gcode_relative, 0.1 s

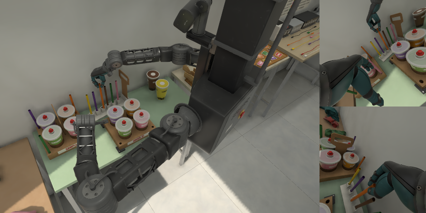R 660 132 245, 1 2 -100, 87 50 1, 4, tips 16 35 124, 24 54 125, 7 55 125, -10 41 65. L 451 365 223, 0 0 -100, -94 34 0, 89, tips 14 5 124, 24 -98 126, 6 -99 125, -10 -40 66. Base. Camera -206 661 1151, 41 -53 -74, -75 -66 6

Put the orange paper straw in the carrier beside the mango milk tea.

T1 G91 G1 X-14.4 Y-16.4 Z7.0 A1.9 B0.5 C-0.2 S0.0
T1 M100 (middle) -0.2 -1.1 -0.5
T1 M100 (ring) 0.0 0.0 -1.6
